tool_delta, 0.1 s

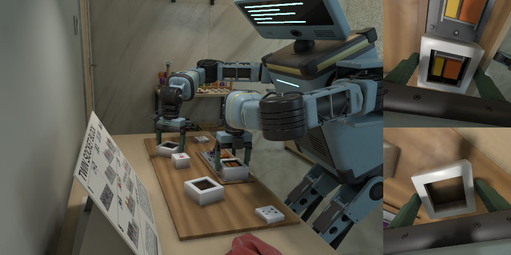R -72 413 1152, 0 100 0, -88 0 47, 97. L 153 409 959, 0 100 0, 96 0 26, 95. Base. Camera 460, 1 28 96, 100 -3 0

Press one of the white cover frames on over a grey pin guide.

R500500505500500499484 L500500500500500500500 B500500500
